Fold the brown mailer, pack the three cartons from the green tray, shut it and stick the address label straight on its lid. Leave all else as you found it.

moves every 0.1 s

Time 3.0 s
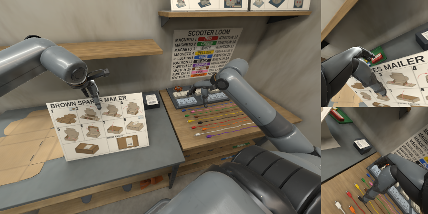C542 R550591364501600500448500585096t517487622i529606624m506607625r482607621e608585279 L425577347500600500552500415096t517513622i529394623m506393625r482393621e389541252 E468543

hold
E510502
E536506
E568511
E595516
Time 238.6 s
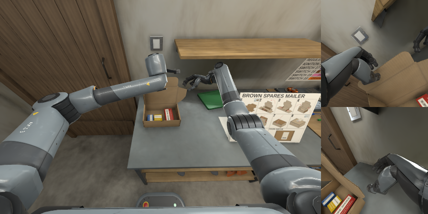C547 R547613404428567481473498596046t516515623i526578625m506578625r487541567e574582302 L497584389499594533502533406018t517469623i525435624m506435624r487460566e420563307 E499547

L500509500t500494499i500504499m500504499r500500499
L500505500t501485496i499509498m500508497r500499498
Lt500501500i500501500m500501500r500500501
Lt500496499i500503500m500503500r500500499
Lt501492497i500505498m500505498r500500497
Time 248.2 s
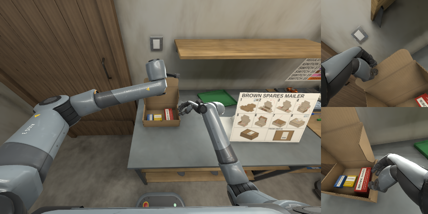C546 R533636367426567497511516598029t516524624i526570624m506569623r487540566e572621257 L497586389499593535503535407000t517457621i524444624m506443624r486457557e419566307 E499547

R500519499m500501501 L502506495503500500500t503484493i499511495m500511495
R500520498 L502503489509501501500
R500521498m500501501 L502506483520501501500t503484493i499510496
Ri500501501 L502509479530500501500m500510495e485519488
R500520498 L503513480534500501500e490521488
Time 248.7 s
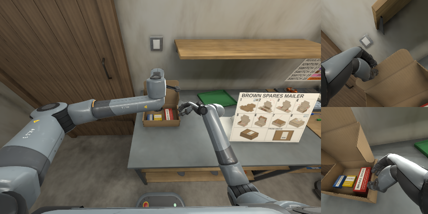C546 R533637367425566498510514599030t519522624i526569624m506569624r487540566e572622256 L498587382498580560502560420000t517458621i524444624m506443624r486457557e414571304 E499547

Rt497502499i500502501 L503516487535500501500e497522490
Rt496502499m500502501 L503519494533501501500t503485494e503520493
L502522500530501501500e509518497
Ri500502501 L502525505527501501500t503488495i499513495m500512494e514516500
Rt495502500m500502502 L502527510523501501500e518515501
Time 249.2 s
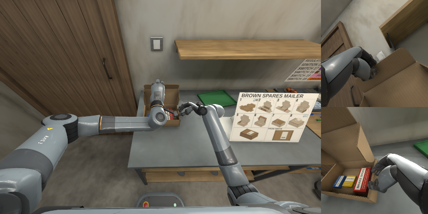C546 R534637368425566500511513599030t519523623i526570624m506570624r487540566e572622257 L498591378497532595501595468000t517455620i525441624m506441625r486457557e416581302 E499547

Rm500501502 L503526515518501501500e521513502
Rt494502500i500502501 L503523518515501501500
R500520499t494502499 L503521520511500501500
L503518518507500500500t502491497i499509497m500509496
Rt493502499m500502502 L503507507495500500500t501496499i500503499m500503499
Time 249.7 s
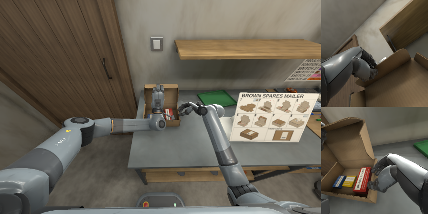C546 R534638367425566499511513599030t519523624i526569625m506569624r487540566e572622256 L498599385497505600501600495000t517457621i524443624m506443624r486457557e427586302 E499547

Rt493503499i500503501 L503495495482500500500t500499499i500499500m500499500
Rm500503502 L502487487476500500500t500500499i500498500m500498500e472488497
R499520498t492504499i500504501 L501486484475500500500t500499499i500501500m500501500e475487497
Rm500503502 L501486484476500499500i500501500m500501500e479489496
L502486484476500499500t500502500i500498500m500498500e486491497
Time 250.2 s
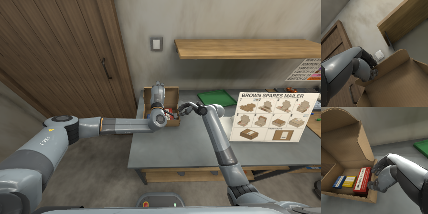C546 R533637367425566499511513599030t518523624i526569625m506569625r487540566e572622256 L498593376498542591501591458001t516458621i525441625m506441625r486457557e414581300 E499547

Ri500504501 L503485484476500500500t501511501i501491499m500491499r500501503e490492499
Rt491504499m500504502 L503483484476500500500t501509502i500496500m500496500r500501505e495491501
Ri500505501 L505480488474499500500t500511502i501494500m500494500r500502506e502489506
Ri500505500 L509480496473499500500m500497500r500501505e511487511
L518487514473500500500t500511501i501492500m500493500r500501504e523486517
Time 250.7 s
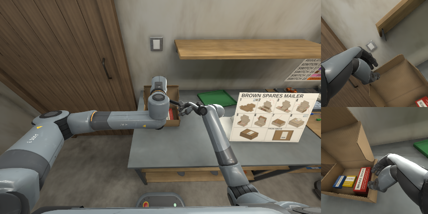C546 R534637367425566499511514598030t518524624i526570625m506570625r487540566e572622256 L500584367498578563502563422021t516471623i525433624m506433624r487459563e414576302 E499547

Rt490503498 L523495532473500499500t500504500i500498500m500498500r500501503e534484520
Rm500502501 L517498540473500499500t500507500i500495500m500494500
L506498539474500499500t500503500i500499500m500498500r500500501
Rt489503498 L500504536478500499500t500508500i501493500m500493500
Rt493502499i500504501m500501501 L499509532483500499500t500507500i501493500m500494500
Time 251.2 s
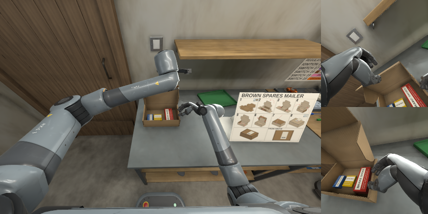C546 R533637367425566499511514598030t518523623i526570624m506571624r487540566e572622256 L507582381500598521502521402037t516480623i526426624m506426624r487460566e429567310 E499547

Rt497505499i500500501m500498500r500500499 L499509522490499500500
Rt499509499i500498500m500496499r500500497
Rt499511498i500497500m500496499
Rt499510498r500500497 L500503504
Rt498505499i500498500m500498500r500500497 L500504505t500503500i500498500m500498500
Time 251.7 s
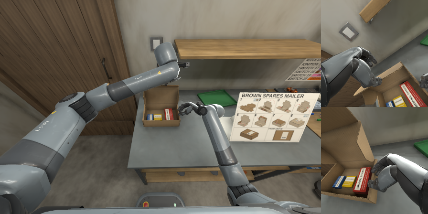C546 R533637367425566499511513599023t520528623i525568624m506568624r487540563e572622256 L506584385499599512502512401048t516485623i527421624m506421624r487460566e432566311 E499547

Rt498501500i500499500r500500497 L501507509496500500500t500506500i500495500m500495500
Rt497499500m500501500 L501510514493501500500
Ri500500501r500501499 L501512517492501499500
R500519498t497498501i500501501m500501501r500501501 L501513517491500499500
Rt497497501r500500502 L502515514491500500500t501500500
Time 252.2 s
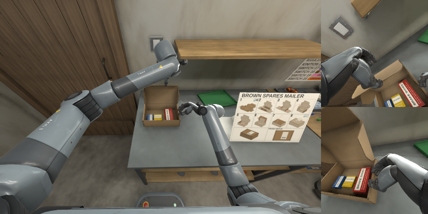C546 R533638367425566499511513599023t520528623i525568624m506568624r487541560e572622256 L507587390501600500502500400059t516492623i527416624m506416624r487460566e437564312 E499547

Rm500501501r500500503 L501516509491500500500
R499519498 L500517496491500500500t502498501
Rr500500502 L501518483492500500500t502497501
Rt497496501 L501519477493500500500t502496501e489510497
Rm500502501 L501519476494500500500e489510497
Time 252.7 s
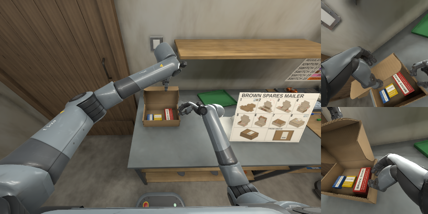C546 R533637367425566499511513599023t520528623i525568624m506568624r487541564e572622256 L507595384500599485501485401060t516492624i527416624m506416624r487460566e438566312 E499547

Rr500500501 L502520477494500503500t502496500
L503523478495501506500t501497500i500502500
L503524478498501507500i500503500m500502500
L502525479502501507500t500494500i500505500m500504500r500500498
L501525479511501504500
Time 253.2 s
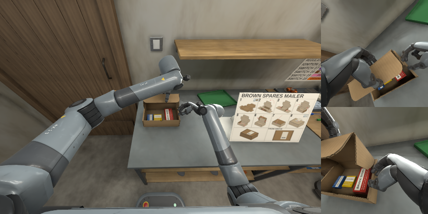C546 R533638367425566499510513599023t520528623i525568624m506568624r487541565e572622256 L507605370491598481502481402057t517491624i527417624m506417624r487460566e435572310 E499547

L500524480520500502500t500493500m500503500r500500497
L500522484525500501500t501493500i500503501m500502500
L500520489527500501500m500502500e481514490
Rt497496500 L500519493527500500500t501493500i500503500m500502500
L500518497527500500500t500492500i500503500m500502500
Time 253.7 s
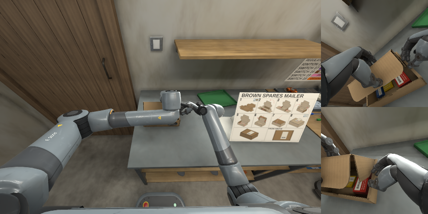C546 R533637368425566499511513599023t520528623i525568624m506568624r487541565e572622256 L507614363489596525502525403051t517489624i526421625m506421624r487460563e425580305 E499547

L500517499528500500500i500503500m500502500
L500517501527500501500t501493500i500503500m500502500
L501518500524500501500e502510495
L501519498519501500500e504508496
L501518498514501500500t500499500i500502500
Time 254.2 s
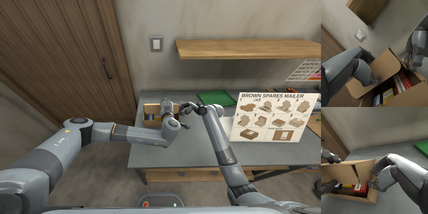C546 R533638367425566500511513599024t520527623i525568624m506568624r487541565e572622256 L507621362488576564501565424042t517482624i526424625m506423624r487460563e425587301 E499547

L500516499509500500500
L500514499505500500500
L501514499503501500500
L501513501498501500500t501495499i500506499m500505499
L500512502493500499500
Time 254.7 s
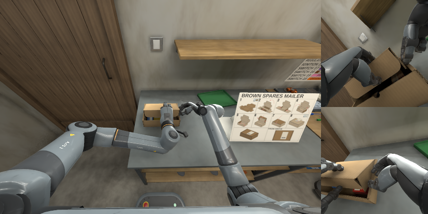C546 R533638368425566500511513599024t520527623i525568624m506568624r487541565e572622256 L508626360489570570501571430042t516483624i526425625m506425624r487460563e427590300 E499547

L500511504486500499500r500499499
L500511505479500500500t501495500i500502500m500501501e495496502
L500508504476500500500t500498500i500499500m500499500r500501500e496494503
L500506502478500500500t499500500i500498500m500498500r500501501e497495502
L500505502486500500500t500499500e498497501
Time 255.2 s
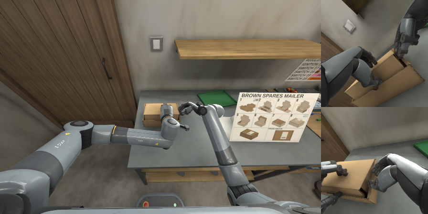C546 R533638368425566500511513599024t520527623i525568624m506568624r487541565e572622256 L508630359489589544501544410043t516485624i526426624m506425624r487460563e425589300 E499547

hold
hold
hold
R498511500r500499501 L499503500498500500500
R498503502496498498500t497496501i500503501m500503501 L498503498495501500500t500498500i500500501
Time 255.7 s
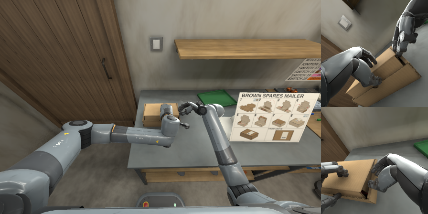C546 R533637367425566498510514598025t519526623i525568624m506568624r487540565e571622256 L507630358489592539501539408043t516484624i526424624m506425624r487460563e425588300 E499547

R504497503t498494501i500504501m500505501r500500501 L498504497490501500500
R511492503i500505501r500500501 L498505496485500500500
R521488502500499500500i500505500m500503500 L499506493482500499500i500503500
R525486499502499500500t499502500i500499500m500498500e509497501 L500507492481500499500e502497502
R519488492511496496500 L501508493483500500500i500504499
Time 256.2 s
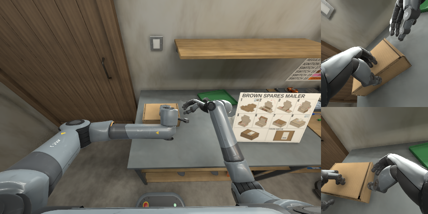C547 R542632367426567497508513599033t517522624i526572625m506571625r487540566e575620257 L507633353490599511501511401041t516483624i526425625m506425624r487460563e424587299 E499547

R508491485521492492500 L501508495486500500500
R505494474526490491500 L500507496488500500500
R506496464527490491500 L500507497490500500500
R509497456527490491500 L500508497493500501500i500503500
R510499452526490491500 L500508498
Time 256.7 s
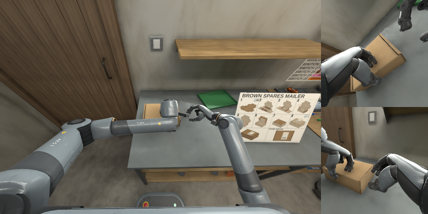C546 R546629350438576520488465593030t517524624i526570625m506570625r487540566e580622235 L507634352490599495501495400042t516483624i526423624m506425624r487460563e426587300 E499547

R510500451526490491500 L500503498i500505500
R509501451526490491500e504486440 L500497498i499505500
R508502454526489491500e499485448 L499486499i500505500
R507502460526489491500e493487460 L497476500502501500500t501496500i500503500m500501501r500500504
R505501470527489491500 L490474500511504497500t501494500i500504501m500503501
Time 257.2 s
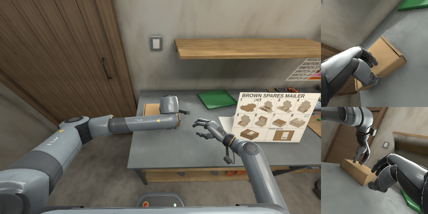C547 R551629327445570545463431562030t517524624i526570625m506570625r487540566e580615205 L506627351490599497499497400037t517481624i526429624m506426624r487460565e425585301 E499547

R503502480525490492500 L480477501521507494500t500494500m500504501
R501501490516494495500 L467480502526509493500t500496500i500502500m500505500e446493477
L457481503528509493500t500496499i500502499m500502499r500500499e439491467
R500501500500499500500 L453483504528510493500t500499500i500500499m500502500r500500499e439489458
L455486504528510493500i500499500r500500499e445490452
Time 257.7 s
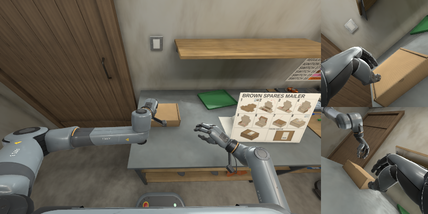C547 R551629323446564554454423545030t517524624i526570625m506570625r487540567e576615201 L487616355506589545486545412027t517475624i525432624m506431624r487460566e398581287 E499547

L464491502528510493500r500500501e458494454
L474496499526509494500r500500501e473499462
L487500498516506496500
hold
L501501501501501500500
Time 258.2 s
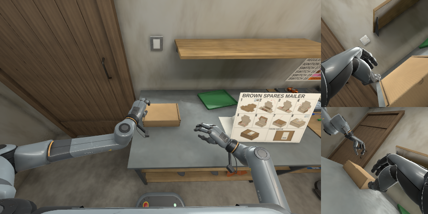C547 R551629323446564554454423545030t517524624i526570625m506570625r487540567e576615202 L479613356518572567482570431028t517475624i526431625m506431625r487460567e385580271 E499547

hold
hold
L499501499
R499500499
R499499498
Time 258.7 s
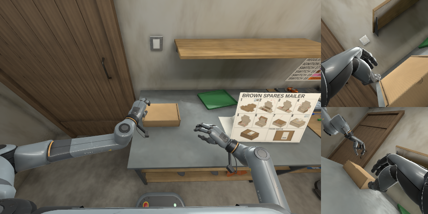C547 R551629323446564554454423545030t517524624i526570625m506570625r487540567e576615202 L479613356518572567482570431028t517475624i526431625m506431625r487460567e385580271 E499547

hold
hold
hold
Le500505496
Le502519487
Le506531478
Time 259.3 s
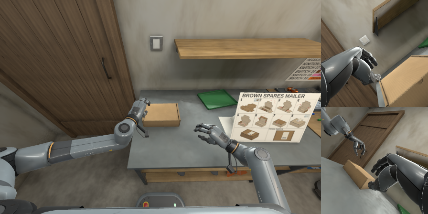C547 R551629322446564554454423545030t517524624i526570625m506570625r487540567e576614201 L479613356518572567482570431028t517475624i526431625m506431625r487460567e385583269 E499547

Le510537473
Le513537472
L500500500e517537472
Le521536472
Le525535471
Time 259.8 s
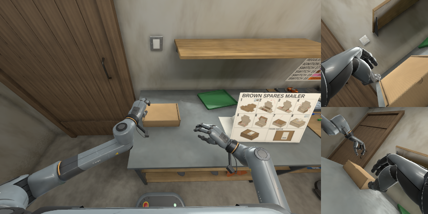C547 R551629323446564554454423545030t517524624i526570625m506570625r487540567e576614201 L479613356518572567481570431028t517475624i526431625m506431625r487460567e393603254 E499547

Le529534471
Le533531472
Le536528473
Le538524475
Le536519479
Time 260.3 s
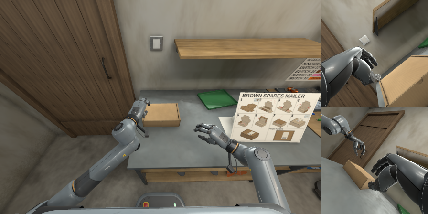C547 R551629323446564554454423545030t517524624i526570625m506570625r487540567e576614201 L478613356518572567481570431028t517475624i526431625m506431625r487460567e410618240 E499547

hold
L500500500e508504496
hold
hold
R500500500
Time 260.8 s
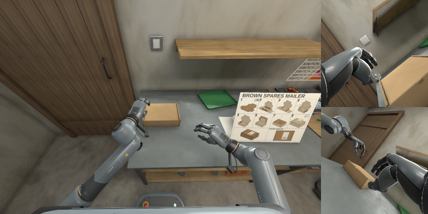C547 R551629323446564554454423545030t517524624i526570625m506570625r487540567e576614201 L478613356518572568481570431028t517475624i526431625m506431625r487460567e416621237 E499547

B500500498
B500500494
B499500487
B498500480
R501500499 B497500473
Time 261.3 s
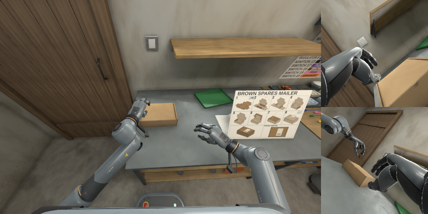C547 R551629322446564554454424545030t517524624i526570625m506570625r487540567e576614202 L478613356518572568481570431028t517475624i526431625m506431625r487460567e416621236 E499547

B497500466
L501500500 B497500460
L501500500 B496500454
B495500449
B495500444
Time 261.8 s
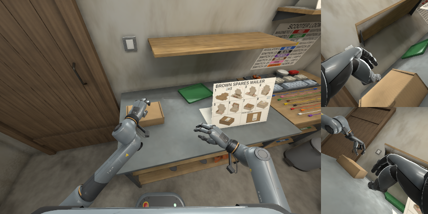C547 R551629322446564554454424545030t517524624i526570625m506570625r487540567e576614203 L479613356518572568481570431028t517475624i526431625m506431625r487460567e416621235 E499547

B495500439
R501500500 L501500500 B494500434
B494500429
B494501425
B493501422
